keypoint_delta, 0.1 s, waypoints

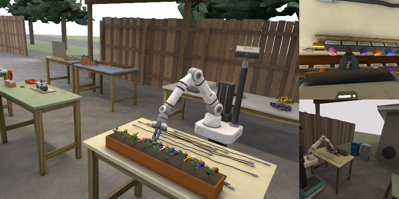R 89 748 1492, -28 77 -57, 90 0 -44, 13. Base. Camera 816, 2 29 96, 100 -6 0

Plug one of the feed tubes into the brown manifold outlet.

R500500499489500507511500497 B500500500
